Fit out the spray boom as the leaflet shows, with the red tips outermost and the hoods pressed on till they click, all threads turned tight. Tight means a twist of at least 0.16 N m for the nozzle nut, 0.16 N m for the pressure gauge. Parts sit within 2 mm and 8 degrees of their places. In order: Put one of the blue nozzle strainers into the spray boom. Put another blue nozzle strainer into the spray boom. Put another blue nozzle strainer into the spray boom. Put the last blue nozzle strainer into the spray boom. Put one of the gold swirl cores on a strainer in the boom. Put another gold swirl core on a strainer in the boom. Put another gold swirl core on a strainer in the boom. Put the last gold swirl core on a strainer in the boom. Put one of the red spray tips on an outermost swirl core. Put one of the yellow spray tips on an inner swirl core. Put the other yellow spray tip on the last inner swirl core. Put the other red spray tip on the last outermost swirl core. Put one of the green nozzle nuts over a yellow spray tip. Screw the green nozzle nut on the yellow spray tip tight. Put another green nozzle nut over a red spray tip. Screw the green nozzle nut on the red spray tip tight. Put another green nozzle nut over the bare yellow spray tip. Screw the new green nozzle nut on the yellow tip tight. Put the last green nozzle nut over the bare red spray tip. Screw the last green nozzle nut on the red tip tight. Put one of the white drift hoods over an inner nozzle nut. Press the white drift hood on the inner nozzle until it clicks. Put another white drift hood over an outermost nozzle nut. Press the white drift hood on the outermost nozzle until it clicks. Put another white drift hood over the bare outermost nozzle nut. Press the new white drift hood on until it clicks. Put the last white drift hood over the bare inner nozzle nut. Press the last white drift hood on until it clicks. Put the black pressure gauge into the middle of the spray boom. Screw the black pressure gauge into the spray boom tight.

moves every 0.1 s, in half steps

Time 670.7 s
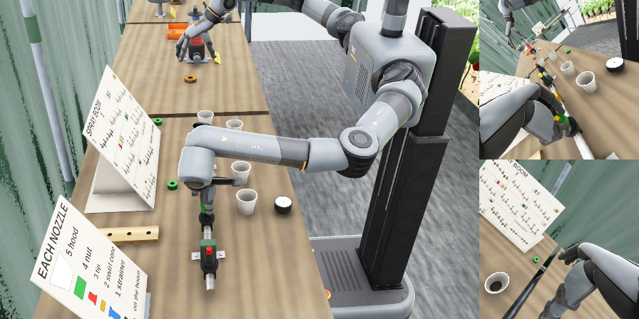C535 R464657633500600500402500480096t517487622i529606623m506607625r482607621e559621690 L483692473500600501501501400019t523470623i525435625m506435625r486457556e567642461

hold
L502498499t493474490
hold
L500498500
L500498500500512500500
L500498500500528500500t492474489
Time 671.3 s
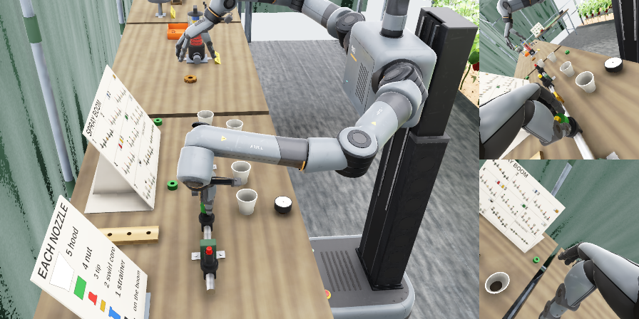C535 R465657632500600500402500480096t517487622i529606623m506607625r482607621e559621690 L483692473500600501498501400019t522471623i525436625m506435625r486457556e566642462

L499498498498538501500
L499498498498540501500
L500498500500532500500t491473489m500515493
L502500499499518498500
hold
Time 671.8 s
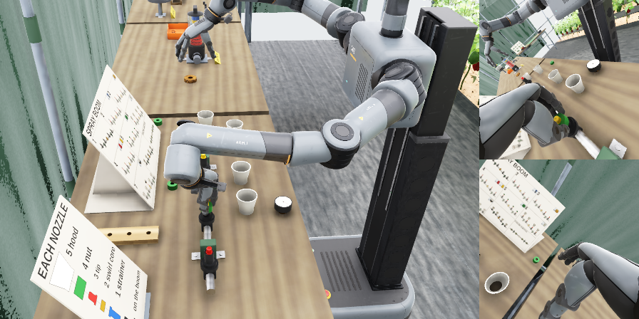C535 R464657632500600500402500480096t517487622i529606623m506607625r482607621e559621690 L483692473500600501472501404020t518471623i525436625m506434625r486457556e558641469

hold
hold
L498498501500518500500
L498498501500534500500
L496498501498540501500
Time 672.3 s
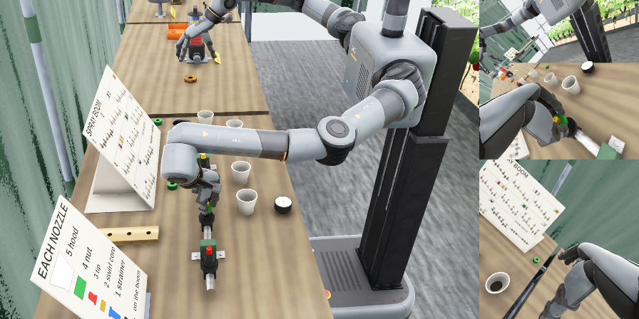C535 R465657632500600500402500480096t517487622i529606623m506607625r482607621e559621690 L484692472500600501460501408020t517471623i525437624m506433625r486457556e554641472

L496498501498538501500t496474490i499512496m500517493
L497498503500526500500
hold
R500500500
L494498506499502503500i500508497m500518492
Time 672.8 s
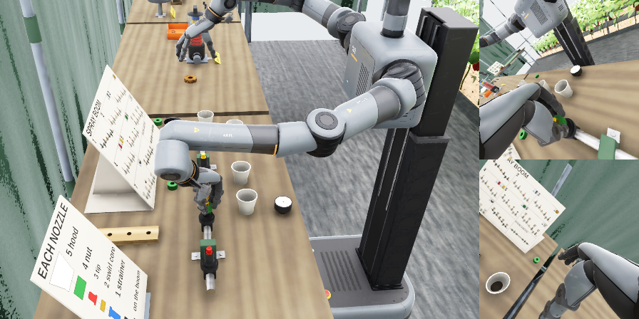C535 R465656632500600500402500480096t517487622i529606623m506607625r482607621e559621690 L484692472501600501445501417017t517470623i525440623m506432625r486457556e550639477

hold
hold
hold
Rr500499500
Rr502480501
Rr504448488
